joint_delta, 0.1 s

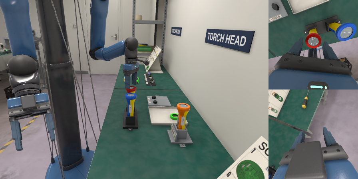R joints 14 -6 113 1 -65 -1, 529 -326 220, 65 -16 -74, -23 -97 0, 66. L joints 3 -18 130 0 -111 -164, 312 227 194, 1 0 -100, 32 -95 0, 68. Torso joints 828. Base. Camera 969 -407 511, -66 66 -36, 70 71 2

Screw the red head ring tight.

R500499501500500500500 L515484548500524515500 B500500500
